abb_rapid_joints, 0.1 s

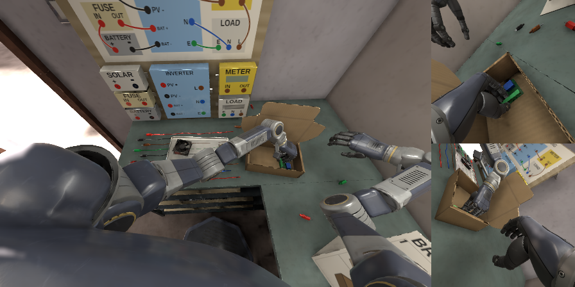R joints 24 49 27 55 43 -105 -108, 586 -347 150, 42 24 -87, 25 90 37, 56, tips 15 12 124, 21 82 125, 4 82 126, -12 83 121, -27 85 109. L joints -24 51 -20 36 44 -60 -53, 536 -169 19, 0 0 -100, -19 98 0, 6, tips 15 -33 125, 21 -54 126, 4 -53 125, -13 -52 122, -27 -50 109. Torso joints 615. Base. Head 20 55. Camera 101 23 664, 53 20 -83, 35 -94 0
T_ROB_R: MoveAbsJ [23.7,49.2,26.8,54.7,42.8,-105.0,-108.3], vmax, fine, tool0;
T_ROB_R: g_MoveTo 55.5;
T_ROB_R: Set_thumb [14.6,11.6,124.2];
T_ROB_R: Set_index [21.2,81.8,125.2];
T_ROB_R: Set_middle [4.3,82.3,125.5];
T_ROB_R: Set_ring [-12.3,82.7,121.4];
T_ROB_R: Set_little [-27.2,84.7,109.0];
T_ROB_L: MoveAbsJ [-24.0,51.1,-19.8,35.9,44.3,-60.1,-52.8], vmax, fine, tool0;
T_ROB_L: g_MoveTo 5.7;
T_ROB_L: Set_thumb [15.0,-33.1,124.6];
T_ROB_L: Set_index [21.1,-54.3,125.7];
T_ROB_L: Set_middle [3.7,-53.3,125.4];
T_ROB_L: Set_ring [-12.6,-51.9,121.8];
T_ROB_L: Set_little [-27.3,-50.2,109.5];
Set_torso [614.7];
Set_base [0.0,0.0,0.0];
Set_head [20.4,55.5];

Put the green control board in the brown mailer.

T_ROB_R: MoveAbsJ [23.7,49.3,26.8,54.5,42.7,-105.0,-108.3], vmax, fine, tool0;
T_ROB_R: g_MoveTo 55.6;
T_ROB_R: Set_thumb [14.6,11.5,124.2];
T_ROB_R: Set_index [21.2,82.0,125.2];
T_ROB_R: Set_middle [4.4,82.4,125.5];
T_ROB_R: Set_ring [-12.2,82.9,121.4];
T_ROB_R: Set_little [-28.0,85.2,108.8];
T_ROB_L: MoveAbsJ [-24.0,51.1,-19.8,35.6,44.2,-60.0,-52.9], vmax, fine, tool0;
T_ROB_L: g_MoveTo 8.5;
T_ROB_L: Set_thumb [15.0,-31.1,124.5];
T_ROB_L: Set_index [21.1,-57.3,125.8];
T_ROB_L: Set_middle [3.7,-55.3,125.4];
T_ROB_L: Set_ring [-12.6,-53.9,121.7];
T_ROB_L: Set_little [-27.3,-53.2,109.5];
